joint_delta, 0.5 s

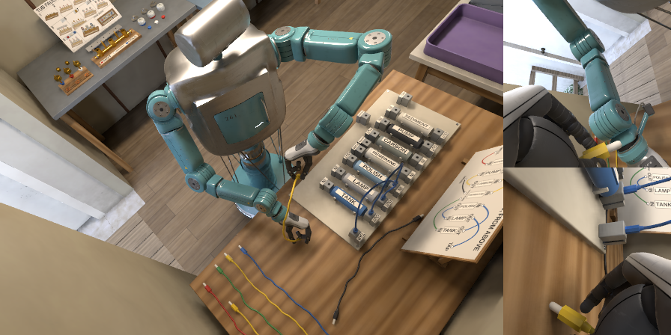R joints 36 6 -45 78 8 -49 -26, 578 -22 34, 52 -24 -82, 46 89 3, 17, tips 15 24 124, 15 70 125, 6 43 74. L joints 106 41 -96 103 124 -51 -79, 462 53 310, 39 -25 -89, 53 85 0, 3, tips 15 -35 124, 16 -60 125, 7 -45 64. Torso joints 360. Base. Camera 838 -101 1147, -50 4 -87, 41 89 -20

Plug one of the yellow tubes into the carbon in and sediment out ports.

R424499530548392574568501t500500500i500499500m500500500 L500500500500500500500497t502485495i503515495m500500500 B500500500
